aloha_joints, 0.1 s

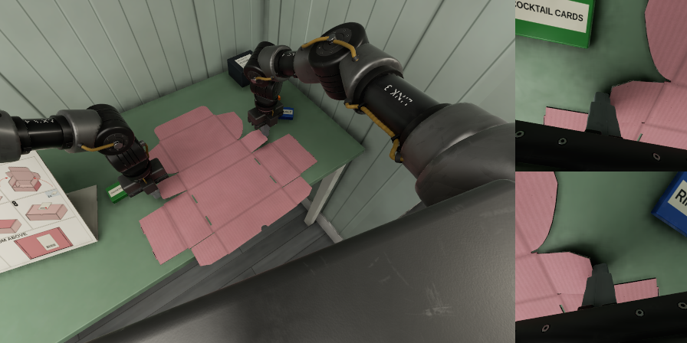R joints 81 11 -123 44 -59 17 -65, 646 -249 23, 0 -1 -100, 26 -96 1, 0. L joints 86 12 -125 81 -54 1 -3, 537 147 23, 0 1 -100, 27 -96 -1, 0. Torso joints 784. Base. Head -20 58. Camera 116 -24 686, 50 -18 -85, -35 -94 0
[1.501, 0.202, -2.185, 1.419, -0.946, 0.023, -0.049, 0.00, 1.412, 0.198, -2.140, 0.775, -1.023, 0.289, -1.133, 0.00, 0.784, 0.000, 0.000, 0.000, -0.354, 1.011]

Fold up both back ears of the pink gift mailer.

[1.539, 0.168, -2.161, 1.418, -0.975, 0.057, -0.019, 0.00, 1.457, 0.211, -2.098, 0.880, -1.065, 0.248, -1.077, 0.00, 0.785, 0.000, 0.000, 0.000, -0.352, 1.011]
